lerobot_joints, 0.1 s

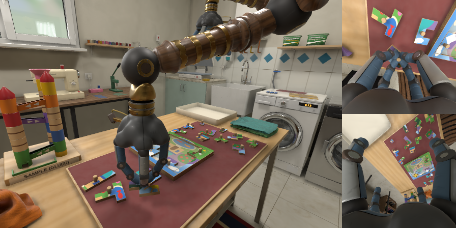R joints 68 87 -83 110 90 -98 -48, 599 -399 440, 0 0 -100, 0 100 0, 195, tips 0 -110 179, 109 0 179, 0 109 179, -109 0 179. L joints -64 71 120 112 -61 -72 78, 518 185 92, 0 0 -100, 71 -71 0, 7, tips 0 13 178, 14 0 179, 0 -14 179, -13 0 179. Torso joints 480. Camera 261 460 388, 51 -80 -30, -84 -54 3
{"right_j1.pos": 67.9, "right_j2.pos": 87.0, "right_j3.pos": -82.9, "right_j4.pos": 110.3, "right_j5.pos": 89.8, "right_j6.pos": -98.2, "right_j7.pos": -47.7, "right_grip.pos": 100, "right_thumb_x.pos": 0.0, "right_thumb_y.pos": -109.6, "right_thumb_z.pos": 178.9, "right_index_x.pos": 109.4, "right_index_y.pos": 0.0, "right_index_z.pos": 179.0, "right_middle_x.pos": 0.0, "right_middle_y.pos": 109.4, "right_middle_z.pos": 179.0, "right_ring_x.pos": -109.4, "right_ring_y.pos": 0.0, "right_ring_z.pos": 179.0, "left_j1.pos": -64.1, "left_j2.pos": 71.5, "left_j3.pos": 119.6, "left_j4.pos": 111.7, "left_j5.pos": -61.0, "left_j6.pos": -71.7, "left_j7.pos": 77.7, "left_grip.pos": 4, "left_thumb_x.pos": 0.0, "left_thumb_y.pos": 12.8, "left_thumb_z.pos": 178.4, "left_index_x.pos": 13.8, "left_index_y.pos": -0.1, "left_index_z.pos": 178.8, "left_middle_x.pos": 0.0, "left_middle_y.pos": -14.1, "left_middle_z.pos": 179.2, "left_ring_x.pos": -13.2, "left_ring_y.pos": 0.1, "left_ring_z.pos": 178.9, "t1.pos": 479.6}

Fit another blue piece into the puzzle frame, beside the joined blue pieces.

{"right_j1.pos": 67.8, "right_j2.pos": 87.0, "right_j3.pos": -82.9, "right_j4.pos": 110.3, "right_j5.pos": 89.8, "right_j6.pos": -98.2, "right_j7.pos": -47.7, "right_grip.pos": 100, "right_thumb_x.pos": 0.0, "right_thumb_y.pos": -109.6, "right_thumb_z.pos": 178.9, "right_index_x.pos": 109.4, "right_index_y.pos": 0.0, "right_index_z.pos": 179.0, "right_middle_x.pos": 0.0, "right_middle_y.pos": 109.4, "right_middle_z.pos": 179.0, "right_ring_x.pos": -109.4, "right_ring_y.pos": 0.0, "right_ring_z.pos": 179.0, "left_j1.pos": -66.6, "left_j2.pos": 68.9, "left_j3.pos": 115.7, "left_j4.pos": 107.6, "left_j5.pos": -61.5, "left_j6.pos": -74.6, "left_j7.pos": 64.2, "left_grip.pos": 0, "left_thumb_x.pos": 0.0, "left_thumb_y.pos": 4.2, "left_thumb_z.pos": 173.5, "left_index_x.pos": -1.5, "left_index_y.pos": -0.1, "left_index_z.pos": 169.4, "left_middle_x.pos": 0.0, "left_middle_y.pos": 1.6, "left_middle_z.pos": 170.2, "left_ring_x.pos": 2.3, "left_ring_y.pos": 0.1, "left_ring_z.pos": 169.6, "t1.pos": 479.7}
